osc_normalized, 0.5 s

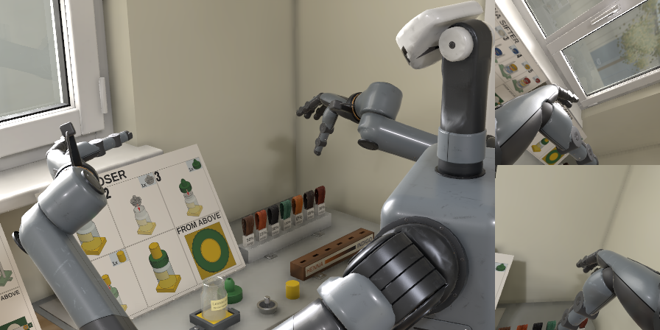R 474 -550 301, 59 -8 -80, 53 -71 47, 96, tips 17 -13 122, 29 106 123, 6 107 125, -18 107 121. L 627 45 438, -4 -99 12, -97 7 25, 96, tips 17 13 122, 29 -106 124, 6 -107 125, -18 -107 121. Camera -140 1105 839, 40 -86 -33, -91 -41 -3

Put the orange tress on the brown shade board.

[-0.152, -0.046, -0.452, -0.563, 0.928, 0.246, -1.00, 0.000, 0.000, 0.000, 0.000, 0.000, 0.000, 0.000, 0.000, 0.000, 0.000, 0.000, 0.000, 0.000, 0.000, 0.000, 0.000, 0.000, 0.000, -1.00, 0.000, 0.000, 0.000, 0.000, 0.000, 0.000, 0.000, 0.000, 0.000, 0.000, 0.000, 0.000]
